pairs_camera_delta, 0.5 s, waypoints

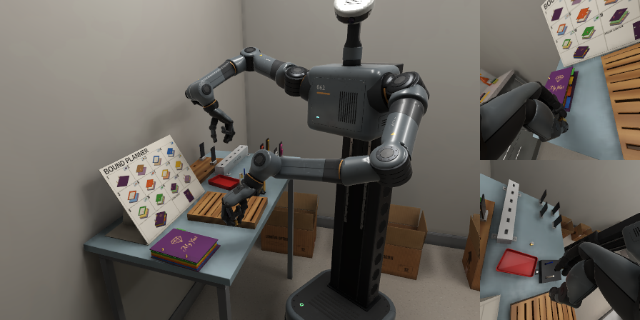R -82 -89 1350, -7 99 14, 87 -1 50, 34, tips 17 22 123, 26 72 125, 6 72 125, -13 40 67. L -16 197 1041, 5 93 36, 96 -14 23, 6, tips 16 -34 123, 24 -56 124, 6 -57 124, -14 -42 56. Base. Camera 639, -5 -93 -35

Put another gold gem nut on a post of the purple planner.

R: position x=+68 y=+45 z=+146 rotation rx=+10.0 ry=+13.1 rz=-2.7 grip=+1 thumb thumb_x=+0 thumb_y=+1 thumb_z=+0 index index_x=+0 index_y=-1 index_z=+0 middle middle_x=+0 middle_y=+0 middle_z=+0 ring ring_x=+0 ring_y=+0 ring_z=+0 | L: position x=+0 y=+0 z=+0 grip=-6 thumb thumb_x=+2 thumb_y=-16 thumb_z=-6 index index_x=-1 index_y=+9 index_z=-3 middle middle_x=+0 middle_y=+9 middle_z=-4 ring ring_x=+0 ring_y=+0 ring_z=+0 | base forward=+0 left=+0 turn_left=+0.0
